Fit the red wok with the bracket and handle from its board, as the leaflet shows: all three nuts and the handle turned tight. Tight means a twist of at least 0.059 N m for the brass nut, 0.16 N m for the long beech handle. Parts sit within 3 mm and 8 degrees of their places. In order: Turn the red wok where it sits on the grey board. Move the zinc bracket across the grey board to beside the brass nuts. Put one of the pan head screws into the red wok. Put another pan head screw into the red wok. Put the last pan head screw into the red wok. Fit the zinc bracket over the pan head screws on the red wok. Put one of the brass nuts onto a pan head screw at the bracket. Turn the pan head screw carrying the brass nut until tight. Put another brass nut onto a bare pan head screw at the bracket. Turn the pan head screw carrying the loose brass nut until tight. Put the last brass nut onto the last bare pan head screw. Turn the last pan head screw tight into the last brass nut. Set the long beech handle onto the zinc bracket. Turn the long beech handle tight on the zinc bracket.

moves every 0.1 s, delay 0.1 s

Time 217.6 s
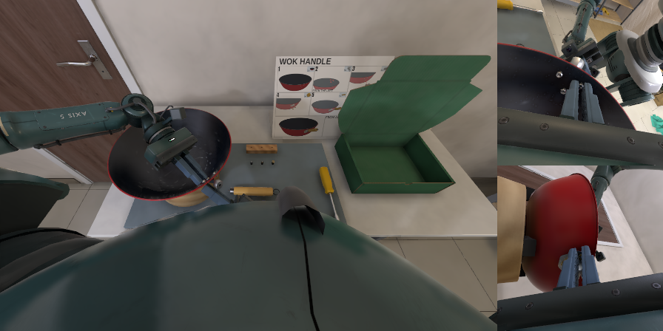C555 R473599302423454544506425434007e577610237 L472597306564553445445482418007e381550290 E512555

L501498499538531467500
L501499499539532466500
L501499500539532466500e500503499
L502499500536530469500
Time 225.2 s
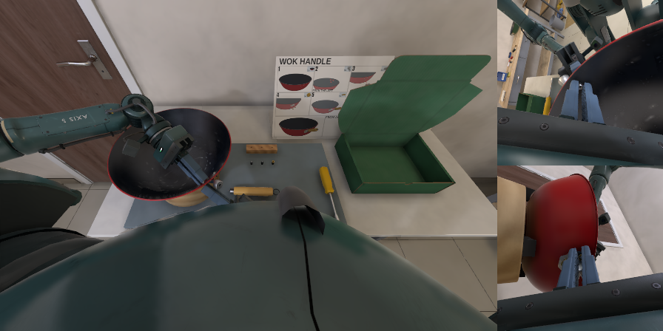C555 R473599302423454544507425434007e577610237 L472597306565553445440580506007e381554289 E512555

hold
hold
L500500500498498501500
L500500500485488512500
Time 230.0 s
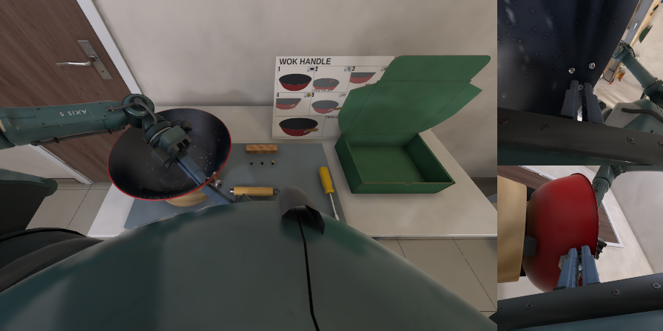C555 R473599303423455544506425434007e577610237 L472597306564553445547415474007e381548291 E512555

L501499500539531467500e500500500
L501499500539531467500
L501499500539531466500
L501499500539531466500
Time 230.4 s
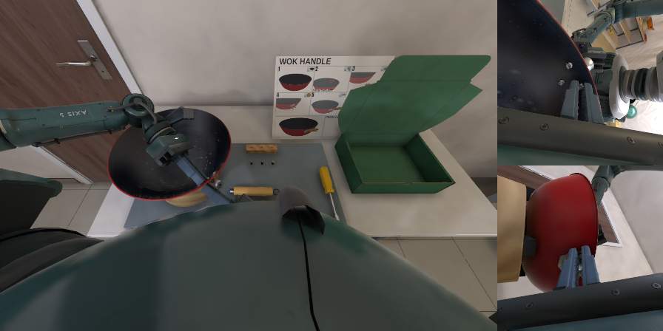C555 R473599302423454544506425434007e577610237 L472597306564553445483440422007e381548291 E512555

L502499500538531466500
L502498500538531466500
L502498500539531466500
L501499500539531467500
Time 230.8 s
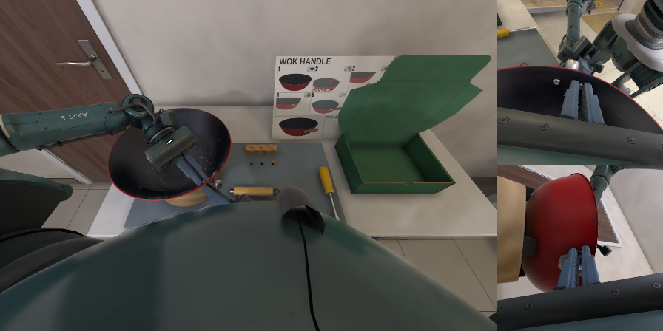C555 R473599302423454544506425434007e577610237 L472597306565553445432509428007e381551290 E512555

L501499499539531467500
L501499500538531467500e500503499
L501499500537530468500
L501499500525520479500
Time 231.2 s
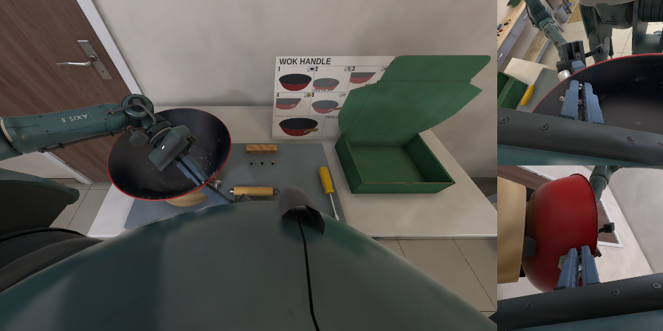C555 R473599302423454544506425434007e577610237 L472597306565553445430571486007e381553289 E512555

hold
L501499500501501498500
hold
hold
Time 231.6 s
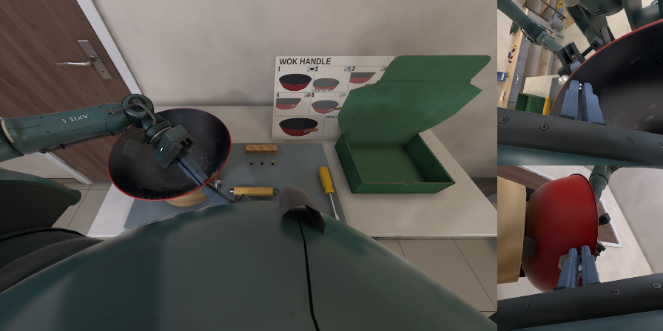C555 R473599302423454544507425434007e577610237 L472597306565553445440580506007e381554289 E512555

L501499500500500500510
L501499500500500500506
hold
hold
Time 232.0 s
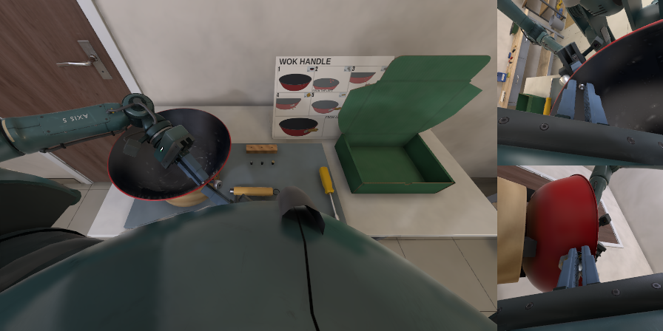C555 R472599302423455544506425434007e577610237 L472597306564553445440579506013e381554289 E512555

L500500500498498501500
L500500500486491512500
L500500499471483526500
L500500500464476533500
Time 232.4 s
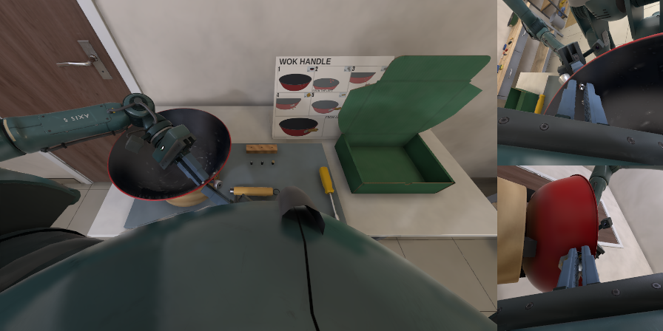C555 R473599302422455544506425434007e577610237 L472597306563553443431571489013e381554290 E512555

L500500500463471534500
L500500500463469535500e500492503
L500500500463468535500
L500500500463468536500
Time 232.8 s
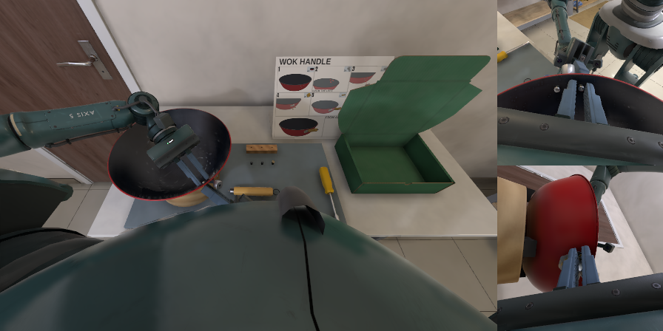C555 R473599302422455544506425434007e577610237 L472597306561553441426510433013e383553292 E512555

L500500500463469536500
L500500500463469536500
L500500500463469535500
L499500500463468535500
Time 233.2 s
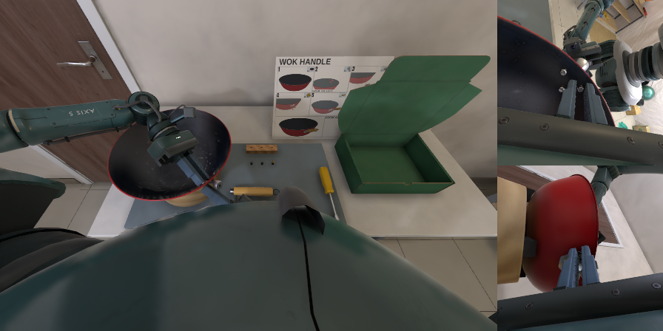C555 R472599302422455544506425434007e577610237 L472597306561553441477441423013e383551293 E512555

L499500500464469535500
L500500500464469536500e500491503
L500500500463469536500
L500500500463469535500
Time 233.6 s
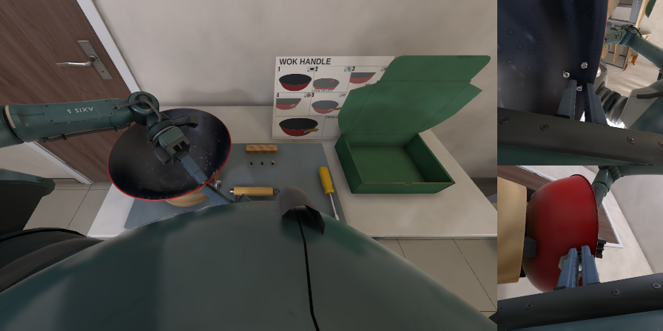C555 R472599302422455544506425434007e577610237 L472597306561553441544416469013e383548294 E512555

L500501500463469535500
L500500500463468536500
L500500500464469536500
L500500500463469536500
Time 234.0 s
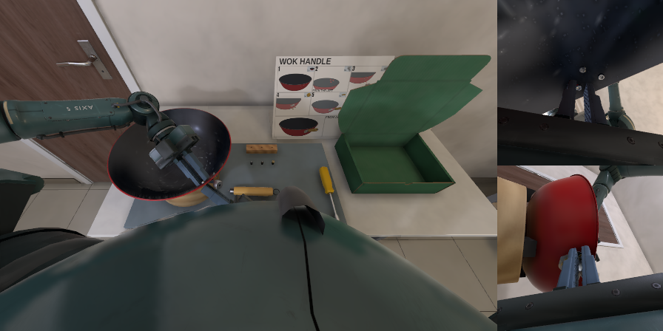C555 R472599302422455544506425434007e577610237 L472597306561553441579452539013e383546295 E512555

L500500500463468536500
L500500500464469535500
L500500500464469535500e501491503
L500500500464469535500
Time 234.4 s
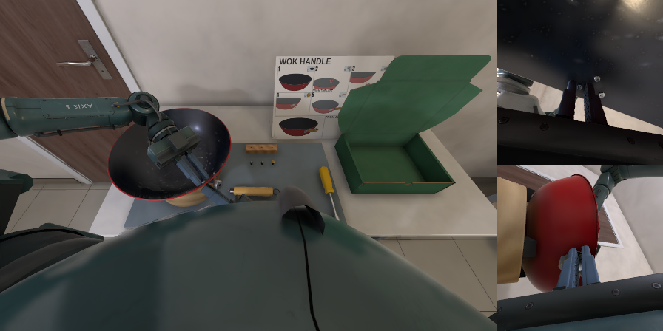C555 R473599302422455544506425434007e577610237 L472597306561553441556524579013e383544295 E512555

L500500500463469535500
L499500500463469535500
L499500500465470534487
L500500500477480523500
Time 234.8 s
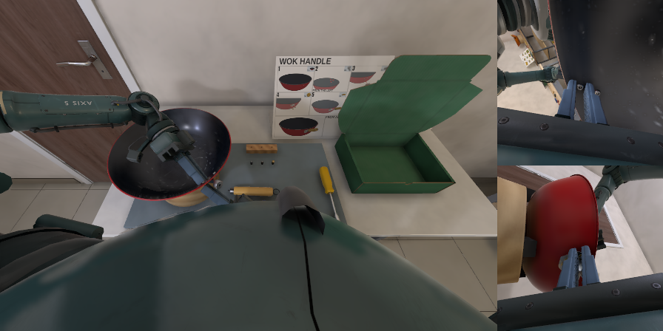C555 R472599302422455544506425434007e577610237 L472597306561553441492578562013e384540296 E512555

hold
L500500500498499501500
L500500500501502498500
L500500500514512487500
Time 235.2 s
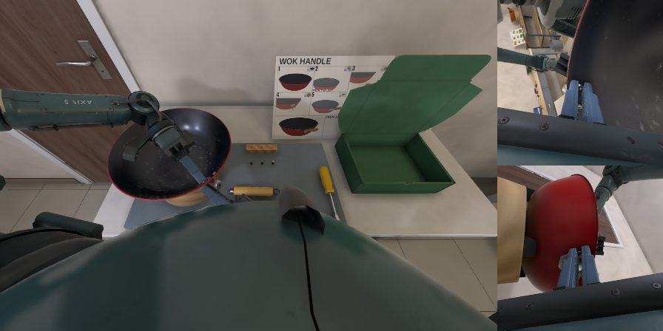C555 R473599302422455544506425434007e577610237 L472597306561553441475584548008e384539297 E512555

L501500500528523473500
L501500500535530466500
L500500500536531465500e500505499
L501500500537531464500
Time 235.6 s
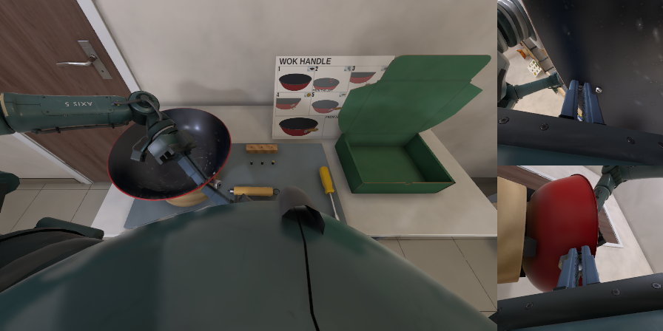C555 R473599302423455544506425434007e577610237 L472597306561553441526557578008e384542296 E512555

L501500500536531464500
L501500500537532464500
L501500500537531464500
L501500500537531464500
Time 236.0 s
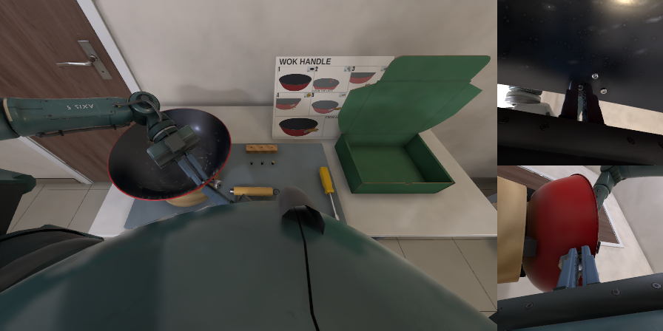C555 R473599302423455544506425434007e577610237 L472597306561553441575488565008e383544295 E512555

L501500500536531464500e499502499
L501500501537531464500
L501499501537530464500
L501499500536531464500
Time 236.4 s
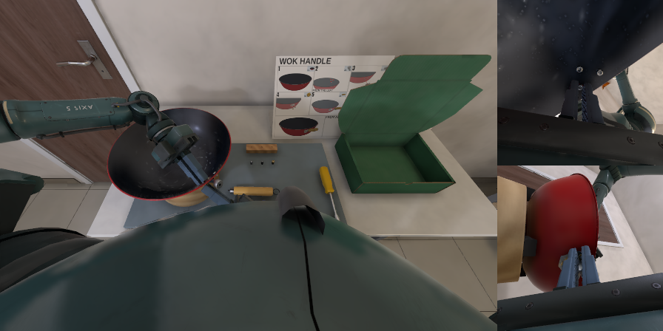C555 R473598302423455544506425434007e577610237 L472597306561553441569427505008e383546295 E512555

L501500500537531464500
L501500500537531464500
L501499500537531464500
L501499500537532464500
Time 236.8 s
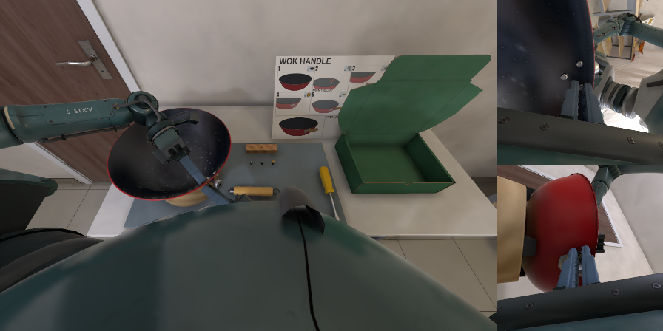C555 R473598302423455544506425434007e577610237 L472597306561553441513420441008e382548293 E512555

L502499500537532463500
L502499500536531464500e501503500
L501499500536531464500
L501499500536531464500
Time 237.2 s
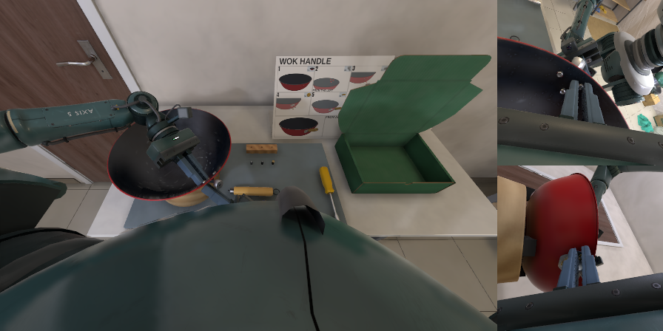C555 R473599302423454544506425434007e577610237 L472597306561553441447472420008e382551293 E512555

L501499499536531465500
L501499500536531465500
L501499500536532464500
L501499500537532464500e501503500
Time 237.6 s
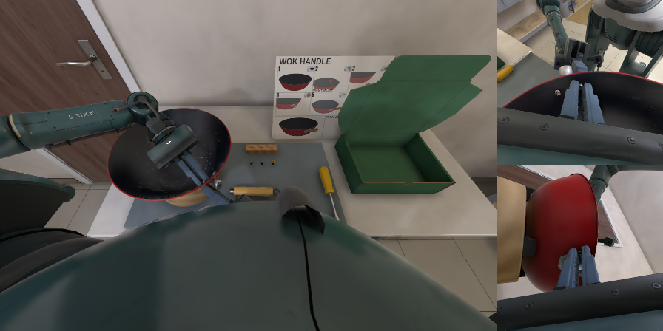C555 R473599302423454544506425434007e577610237 L472597306561553441421544458008e382553292 E512555

L501499500535530466500
L501499500523520477500
hold
L501499500501501498500
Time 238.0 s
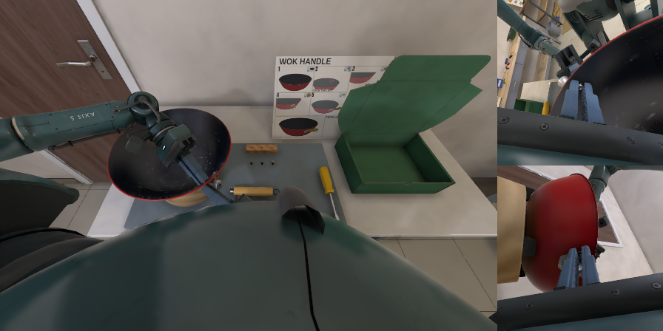C555 R473599302423454544506425434007e577610237 L472597306561553441440579509008e383555291 E512555

hold
hold
L501499500500500500510
L501499500500500500506
hold
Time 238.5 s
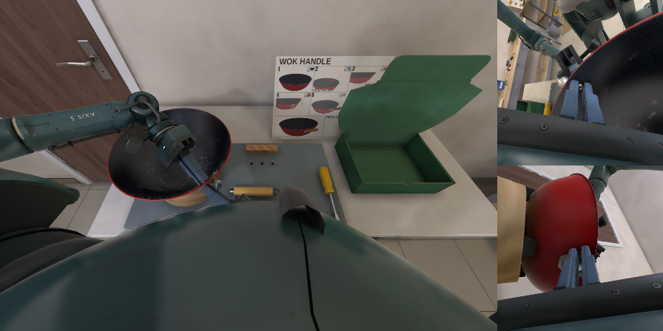C555 R473599302423454544506425434007e577610237 L472597306561553441440580510009e383555291 E512555

hold
L500500500498498501500
L500500500487489512500
L500501500474478525500
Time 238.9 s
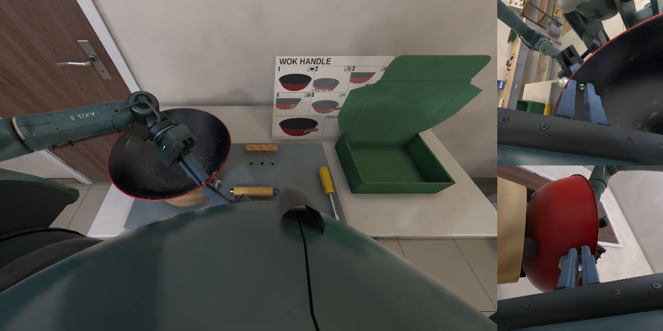C555 R472599302422455544506425434007e577610237 L473597306561553441440579509014e383555291 E512555

L500500500466471532500
L500500500464469535500
L500500499463469536500
L500500500463469535500
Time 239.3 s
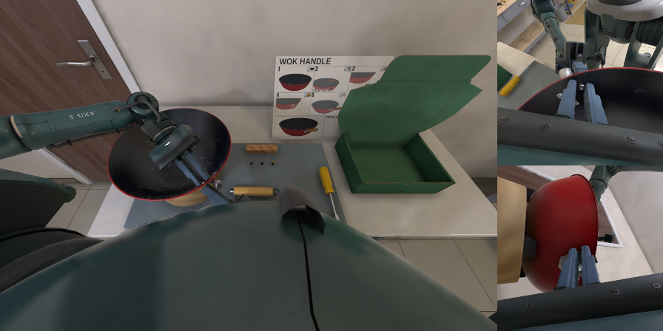C555 R473599302422455544506425434007e577610237 L473597306561553441421539453014e383553292 E512555

L499500500462468536500
L499500500463468536500e499490502
L500500500463469536500
L500500500463469535500
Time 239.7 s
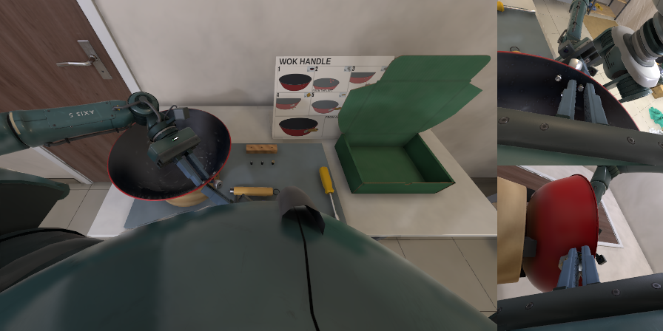C555 R473599302422455544506425434007e577610237 L472597306561553441452465419014e382551293 E512555

L500500500463469535500
L500500500463468536500
L500500500463468536500
L499500500463469536500
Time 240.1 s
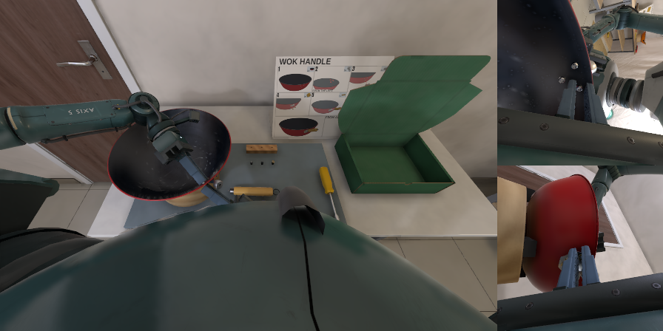C555 R473599302422455544506425434007e577610237 L473597306561552441518418446014e383549294 E512555

L499500500463469536500
L500500500464469535500
L500500500463469536500
L500500500463469536500e502493504
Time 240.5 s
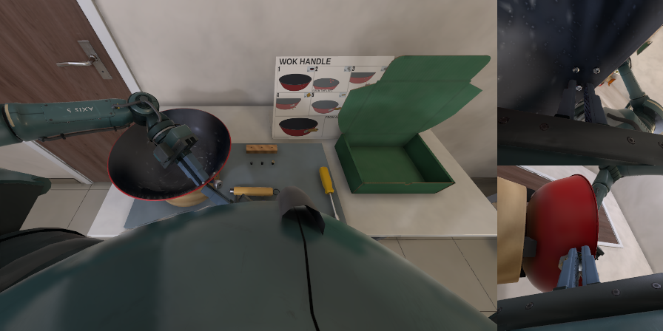C555 R472599302422455544506425434007e577610237 L472597306561553441571431513014e383547294 E512555

L500500500463468536500
L500500500463468536500
L500500500463469535500
L500500500463469536500
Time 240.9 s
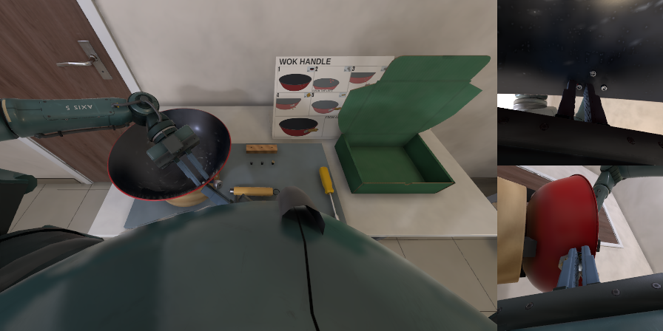C555 R472599302422455544506425434007e577610237 L472597306561553441571495570014e383544295 E512555

L500500500463469536500e501492503
L500500500464469535500
L500500501464469535500
L500500500465470534486
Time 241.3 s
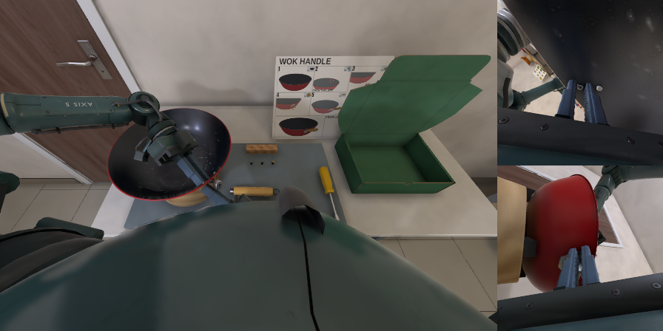C555 R472599302422455544506425434007e577610237 L472597306561553441518563575014e384541296 E512555

L500500500476480523500
hold
hold
L500500500502501498500
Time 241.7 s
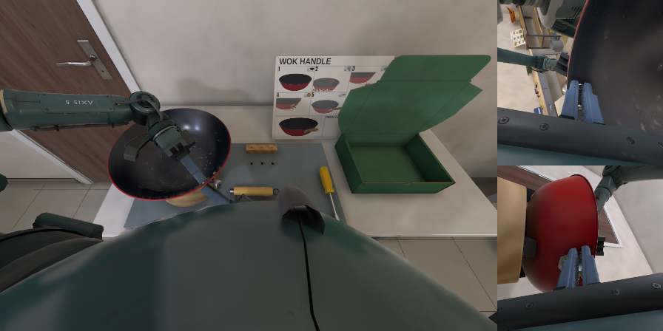C555 R472599302422455544506425434007e577610237 L473597306561553441475584548007e384540297 E512555

L500500500514511487500
L500500500527524474500
L500500500535530466500e500505499
L500500500536531464500
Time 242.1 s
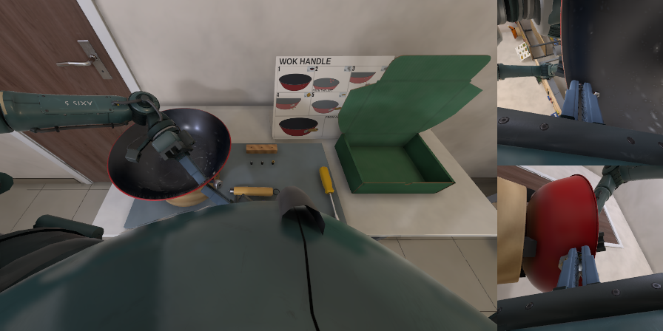C555 R473599302422455544506425434007e577610237 L473597306561553441500574567007e384541297 E512555

L500501500537531464500
L500501500537531465500
L500501501537531465500
L500501501537531465500
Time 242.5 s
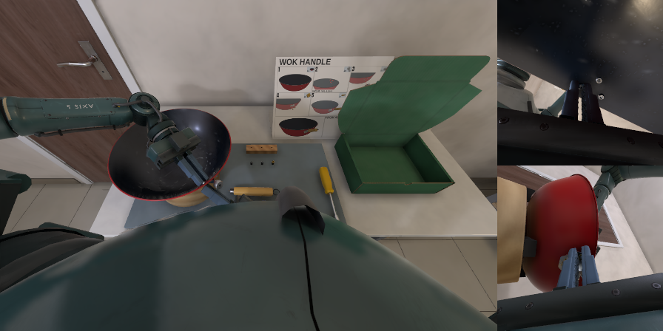C555 R473599302423455544506425434007e577610237 L472597306561552441562516577007e383544296 E512555

L501501501537530465500
L501501501537530465500e499504498
L501500501537531464500
L501500501537531464500
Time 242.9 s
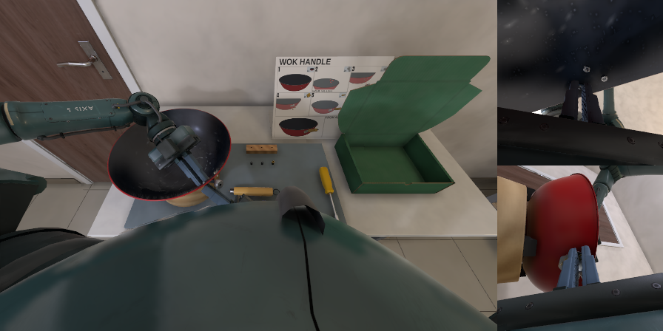C555 R473599302423455544506425434007e577610237 L472597306561553441578445531007e383546294 E512555

L501500501536530464500
L501500501536531464500e499502499
L502499501537531464500
L502499501537530464500
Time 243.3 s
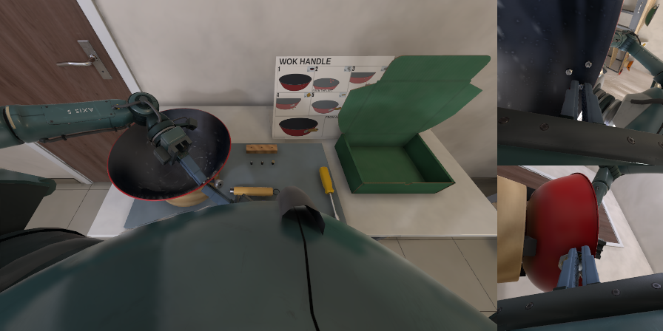C555 R473599302423455544506425434007e577610237 L472597306561553440537415462007e383548294 E512555

L502499500537531463500
L502499500537531463500
L502499500537531464500
L502498500536531464500
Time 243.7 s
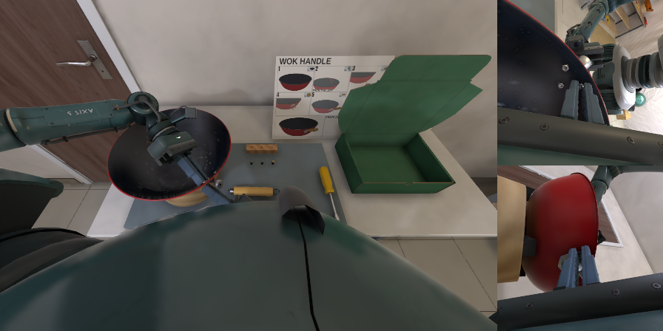C555 R473598302423454544506425434007e577610237 L472597306561553441469447421007e382550293 E512555

L502498499536532464500
L502498499537532464500e501503500
L502498499537532463500
L502498499536531464500
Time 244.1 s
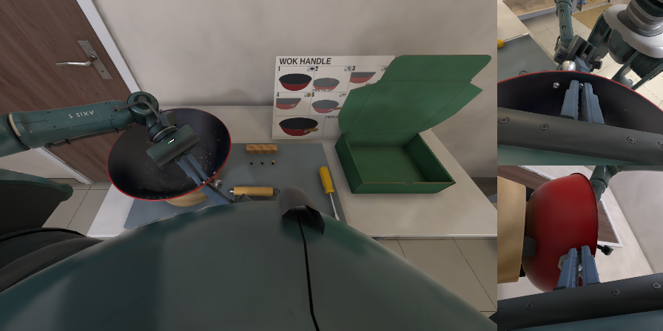C555 R473599302423454544506425434007e577610237 L472597306561554441424518438007e382552292 E512555

L501499499536531464500
L501499499534530466500
L501499499523520477500
L501499500509508491500
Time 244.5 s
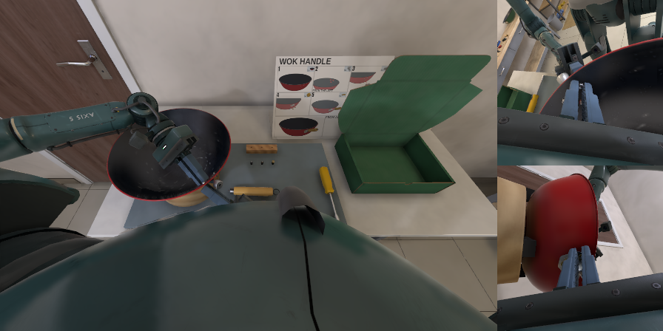C555 R473599302423454544506425434007e577610237 L472597306561553441434575499007e382555291 E512555

hold
hold
L501499500500500499510
L501499500500500499506
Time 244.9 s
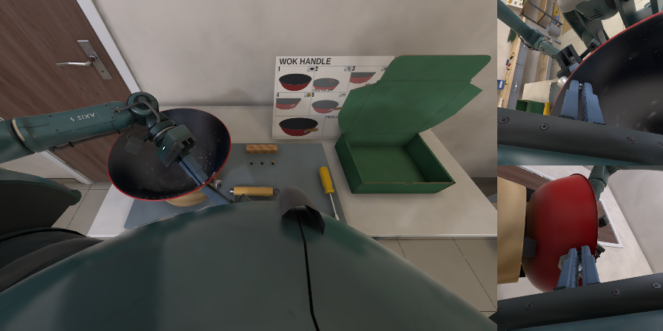C555 R473599302423454544507425434007e577610237 L472597306561553441440579510007e383555291 E512555

hold
hold
L499500500493495506500
L499500500480483519500
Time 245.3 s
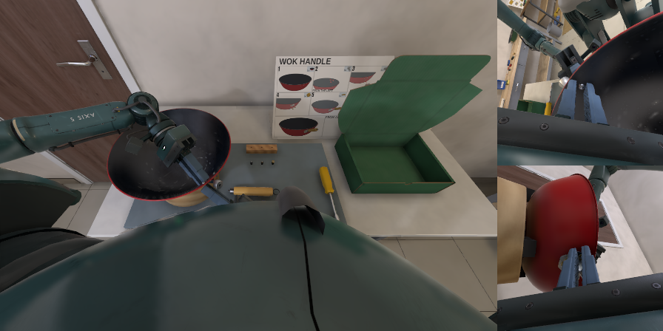C555 R472599302422455544506425434007e577610237 L473597306561553441441580510013e382556291 E512555

L500500500470474530500e500492503
L500500500465471534500
L500500500463469535500
L500500500463469535500
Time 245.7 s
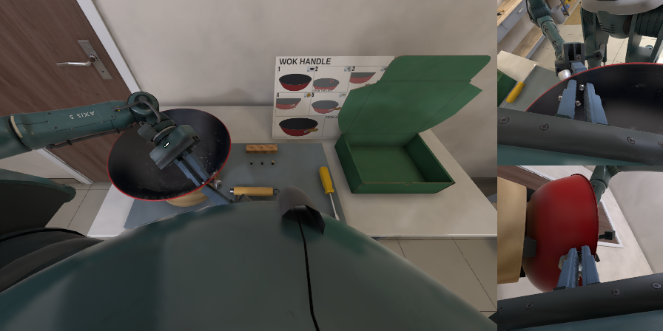C555 R473599302422455544506425434007e577610237 L473597306561553441421547461013e383553292 E512555

L500500500463468536500
L499500501463468536500
L499500500463469535500
L500500500463469536500
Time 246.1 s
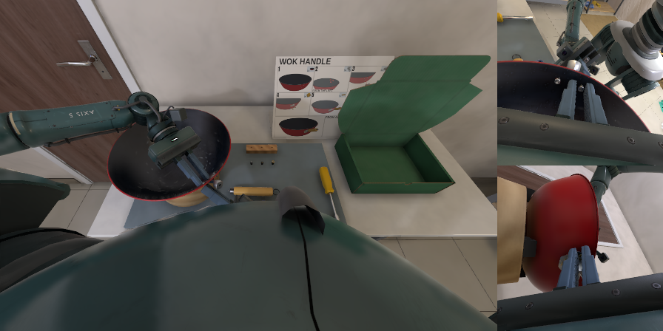C555 R472599302422455544506425434007e577610237 L472597306561553441445475420013e382552293 E512555

L500500500463469536500e500492503
L500500500464469535500
L500500500464469535500
L500500500463468535500
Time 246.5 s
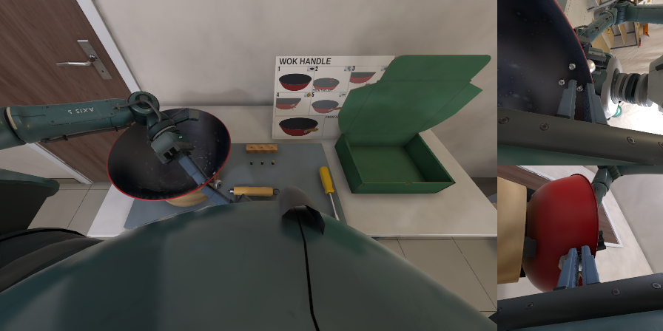C555 R472599302422455544506425434007e577610237 L472597306561553441510421440013e383549294 E512555

L500500500463468536500
L499500500463469536500
L500500500463469535500
L500500500463469536500e501493503
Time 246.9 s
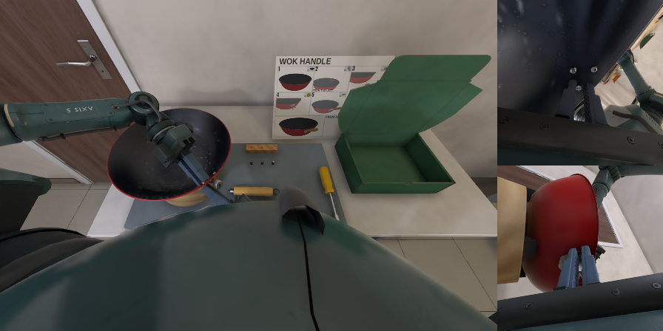C555 R473599302422455544506425434007e577610237 L472597306561553441567426504013e383547294 E512555

L500500500463469536500
L500500501464469535500
L499501500463469536500
L499500500463469536500
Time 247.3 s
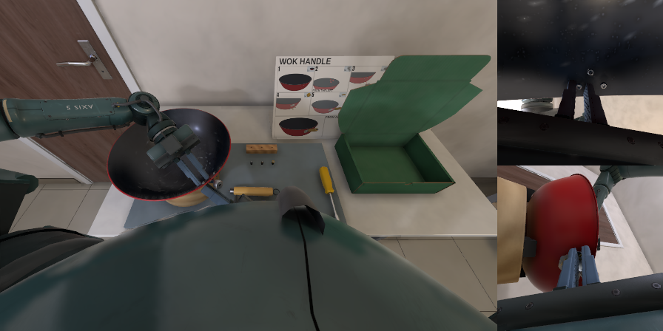C555 R472599302422455544506425434007e577610237 L473597306561553441575486565013e383544295 E512555

L500500500463468536500
L501500500464469535500e501491503
L500500500463469535500
L500500500463469536500
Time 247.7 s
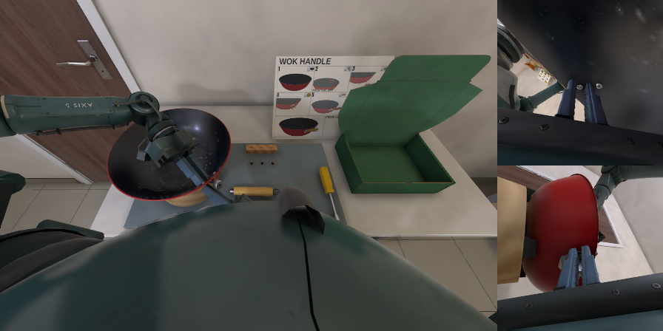C555 R473599302422455544506425434007e577610237 L473597306561553441527557578013e383542296 E512555

L500500500470474529487
L500500500485487515500
L500500500496496504500
hold
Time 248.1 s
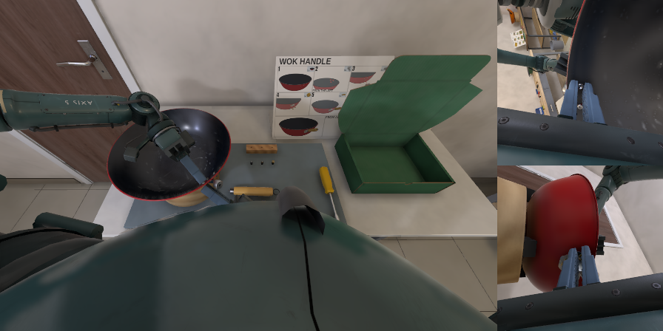C555 R472599302422455544506425434007e577610237 L473597306561553441475584549008e384540297 E512555

L500500500507506493500
L500500499521519480500
L500500500532528469500
L500500500535530465500
